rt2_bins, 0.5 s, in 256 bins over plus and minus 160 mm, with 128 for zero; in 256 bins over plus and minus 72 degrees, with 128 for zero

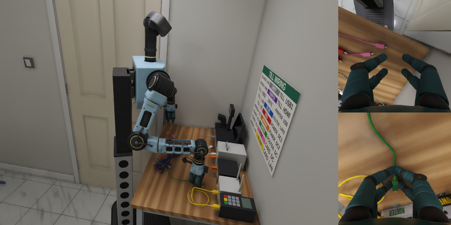R 257 -351 16, 0 0 -100, 68 73 0, 0, tips 19 -4 130, 19 6 131, -19 13 131, -19 -10 130. L 244 234 98, 0 0 -100, 0 100 0, 31, tips 18 23 131, 19 -24 131, -19 -23 131, -19 23 131. Base. Camera -114 -1136 798, 22 88 -41, 97 -22 6

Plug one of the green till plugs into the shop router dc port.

0 128 116 181 128 128 141 254 128 128 128 128 128 128 128 128 128 128 128 128 128 128 128 128 128 128 186 128 128 128 128 128 128 128 128 128 128 128 128 128 128 128
